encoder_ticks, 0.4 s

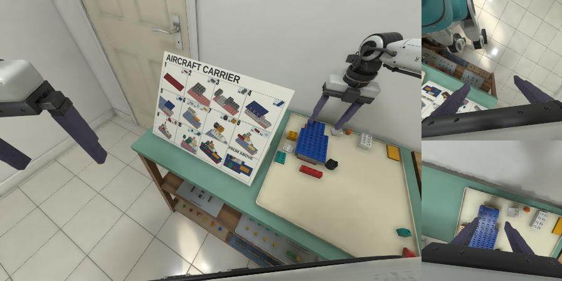R joints 97 53 -109 61 -80 80 34, 549 -463 69, 0 -1 -100, -46 -89 0, 76. L joints 132 61 -108 124 -63 95 -119, 340 251 244, 0 0 -100, 0 100 0, 128. Torso joints 333. Base. Camera 147 -7 498, 64 -6 -77, -9 -100 0
3152,2650,803,2745,1140,2957,2436,76,3552,2738,817,3454,1333,3130,693,128,333,0,0,2048

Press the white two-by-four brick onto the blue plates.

3156,2738,818,2782,1118,2970,2080,76,3553,2738,818,3455,1333,3130,694,128,333,0,0,2048
